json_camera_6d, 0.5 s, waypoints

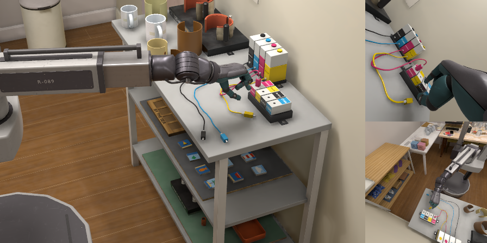R 182 -91 1841, 50 70 51, 70 -67 23, 13, tips 15 25 122, 15 70 123, 6 36 86, -8 32 78, -18 32 70. Base. Camera 1105, -1 -80 -59
{"arm": {"position": [0.182, -0.091, 1.841], "rotation": [-0.508, -0.245, 0.826, 0.704, -0.671, 0.234], "gripper": 0.013, "thumb": [0.015, 0.025, 0.122], "index": [0.015, 0.070, 0.123], "middle": [0.006, 0.036, 0.086], "ring": [-0.008, 0.032, 0.078], "little": [-0.018, 0.032, 0.070]}, "base": [0.000, 0.000, 0.000]}

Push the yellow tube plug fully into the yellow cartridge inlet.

{"arm": {"position": [0.178, -0.067, 1.849], "rotation": [-0.669, 0.243, 0.703, 0.402, -0.676, 0.617], "gripper": 0.013, "thumb": [0.015, 0.026, 0.122], "index": [0.015, 0.070, 0.122], "middle": [0.007, 0.036, 0.086], "ring": [-0.009, 0.032, 0.077], "little": [-0.018, 0.032, 0.070]}, "base": [0.000, 0.000, 0.000]}
